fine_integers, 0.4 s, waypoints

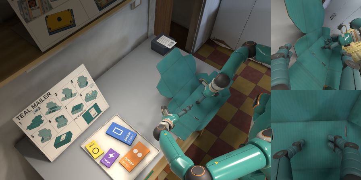R 433 7 862, 32 -4 -95, 1 -100 5, 59, tips 0 -38 146, 12 38 147, -12 39 147. L 473 205 930, 20 -90 -39, -72 -41 56, 126, tips 0 75 145, 12 -74 147, -12 -74 146. Base. Camera 175 858 2008, 41 -45 -80, -75 -66 -1
43266,718,86187,30552,212,4961,5931,0,-3819,14555,1151,3789,14694,-1152,3855,14662,47292,20462,93042,19277,-6943,7243,12610,0,7527,14536,1152,-7386,14675,-1151,-7409,14645,0,0,0

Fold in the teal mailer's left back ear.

43266,647,84793,30671,209,4849,6281,0,-4355,14652,1152,3790,14716,-1151,3418,14831,49137,16092,91042,19243,-6588,7011,12610,0,7471,14547,1152,-7376,14682,-1151,-7364,14659,19,-59,4
